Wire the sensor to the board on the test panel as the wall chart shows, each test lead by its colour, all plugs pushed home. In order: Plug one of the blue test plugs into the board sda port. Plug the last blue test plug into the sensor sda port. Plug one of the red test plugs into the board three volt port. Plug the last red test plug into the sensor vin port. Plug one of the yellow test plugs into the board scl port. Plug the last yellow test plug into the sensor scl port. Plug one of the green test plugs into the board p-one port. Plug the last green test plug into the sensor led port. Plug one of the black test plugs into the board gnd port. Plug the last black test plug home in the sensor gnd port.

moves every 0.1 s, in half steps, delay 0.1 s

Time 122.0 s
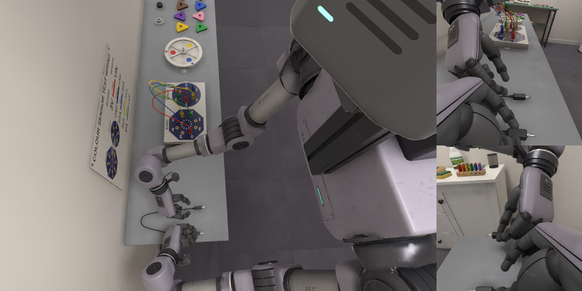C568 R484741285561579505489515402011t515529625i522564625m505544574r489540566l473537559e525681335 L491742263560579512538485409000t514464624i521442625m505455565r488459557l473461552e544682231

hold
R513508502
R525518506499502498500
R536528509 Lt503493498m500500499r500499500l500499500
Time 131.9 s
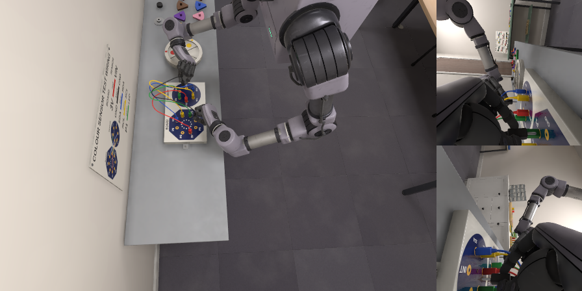C568 R472734421475561425583474451000t516537624i521558625m505545563r488543556l472540552e536684477 L490734379426562527487526404000t515464624i521443625m505455564r488457557l472460551e592680349

R486510485t503516494i499485494m500500499
R492504491t503510497i499490496
R495502496t503507498i500493497
hold
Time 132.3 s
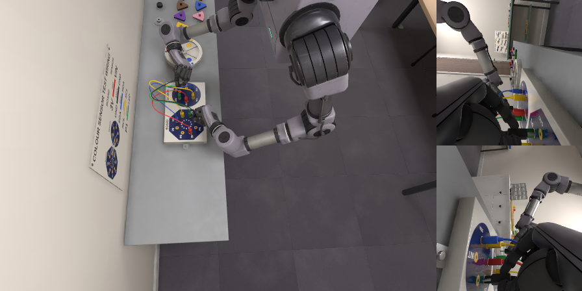C568 R469736418475561425583475451000t515537624i521558625m505545563r488543556l472540551e531685473 L489736379426562526487525404000t515464625i521442625m505455564r488457557l472460551e591681349

R500500500500502500500t502507498i499493498m500500501l500500501
Rr500500501
hold
hold
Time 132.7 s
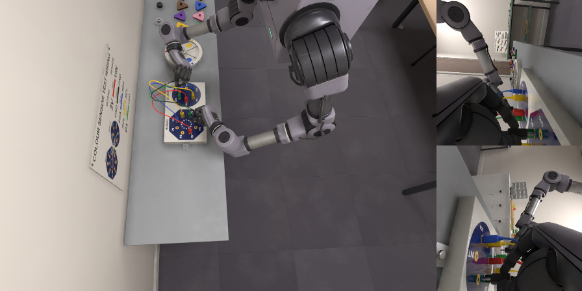C568 R469736418474561426583475450000t516537624i521558625m505545563r488543556l472540551e531685473 L489736379426562526487525404000t515464625i521442625m505455564r488457557l472460551e591681349

hold
hold
R501500497 L501500497
hold
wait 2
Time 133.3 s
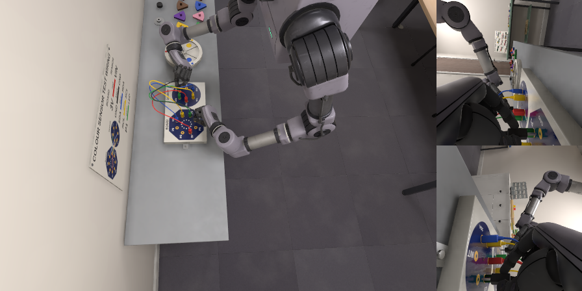C568 R469736418474561426583475450000t516536624i521558625m505545563r488543557l472540552e531685473 L489736378426562526487525404000t515464625i521442625m505455564r488457557l472460551e591681349

hold
R500502500 L498504501
R499504498 L498506504
R497508499 L498508504
R498510501 L498510501
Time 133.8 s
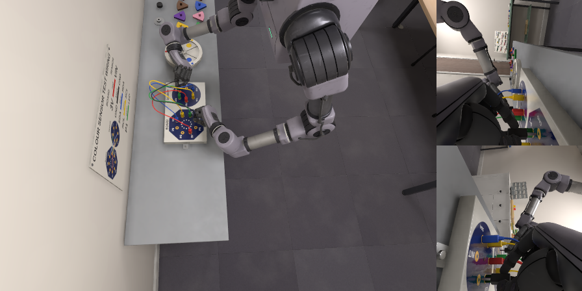C568 R469736418474561426583475450000t516536624i521558625m505545563r488543557l472540552e531685473 L489736379426562526487525404000t515464625i521442625m505455564r488457557l472460551e591681349

R500510500 L502510499
R502506499 L502508499
R500504500
hold
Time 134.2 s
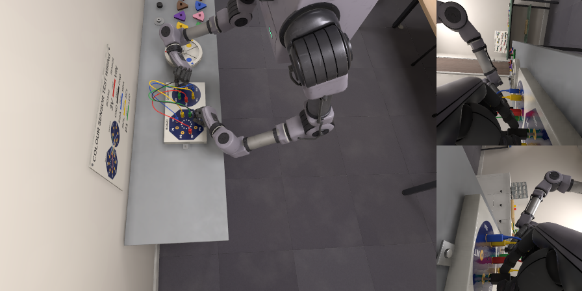C568 R469738418474561425583475450000t516536624i521558625m505545563r488543557l472540552e530685472 L489738379426562527487526404000t515464625i521442625m505455564r488457557l472460551e590681349

Lt503491497i499510496
Rt501508497i499490496 Lt503489496i499511495m500500499r500500499
Rt502512496i499487495 L502502499t504485495i499515494
R500508500499500498500t503519493i499480491 L501508497502500499500t504477491i498522490
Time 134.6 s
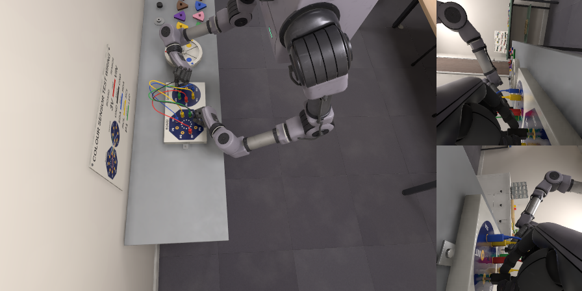C568 R469738418474561426583475450000t516537624i521558625m505545563r488543557l472540552e530685472 L489738379426562526487526404000t515464624i521443625m505455564r488457557l472460551e590681349

R500512500499500494500t503515495i499485494r500500499 L502514496504500500500
R498514501499500494500t503513495i499486494m500500499l500500499 L500516496506500499500t505475489i498525487
R498516501499500494500t504516494i498483492 L499516494506500499500t507474488i498528485
R496514500t505519493i499480491 L499514494503500498500
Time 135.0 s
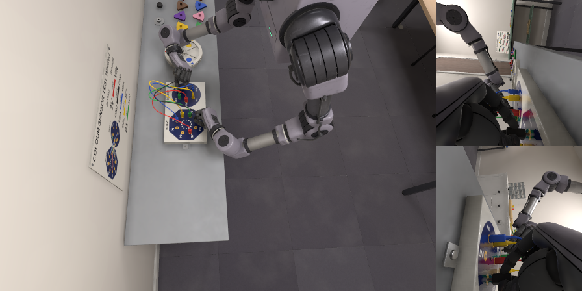C568 R469740418476561425582471450000t514537624i521558625m505545563r488543556l472540551e529685471 L490740378426561528487529405000t513462624i521442625m505455563r488457556l472460551e589682348

R496514500t506521492i498477489 L500514496
R497514499t506522490i498474487 L500516496
R497516499t507524489i498471485 L499516494
R497516499 L499514494
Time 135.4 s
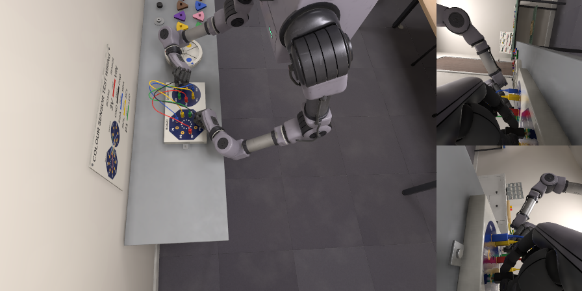C568 R468741418477561424582470451000t513540623i521559625m505545562r488543556l472540551e527685471 L489741378426561530487531406000t513460623i521442625m505455563r488457556l472460551e588682347

L499510494
R499512498t506524489i498472486 L500510496
R501512497 L501510497t509477490
hold
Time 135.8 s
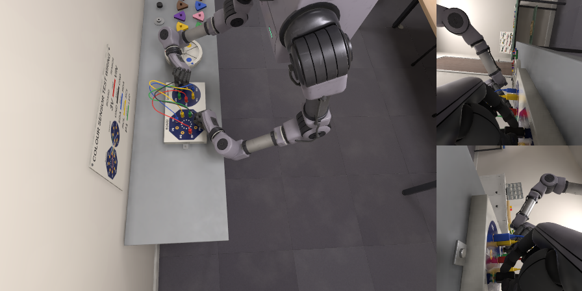C568 R468742418477561424582469451000t511541622i522559625m505545562r488543556l472540551e526685471 L489742378427561530487531406000t513460623i521441625m505455563r488457556l472460551e588682347

L501510497
hold
hold
hold
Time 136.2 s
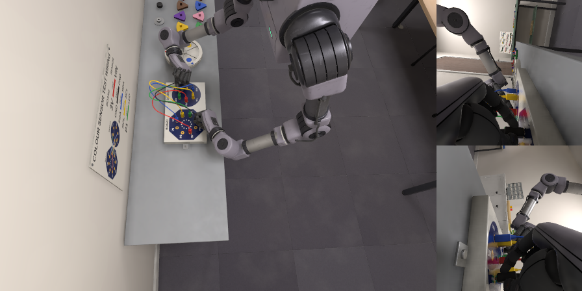C568 R468742418477561424582469451000t509542622i522559625m505545562r488543556l472540551e526685471 L489742378426561530487531406000t513460623i521442625m505455563r488457556l472460551e588682347

Rt505511496i499485494
R499506498t501500500i500499500 Lt511477489i498530484
R498502497t500499500i500501500
R499500498 L501510497
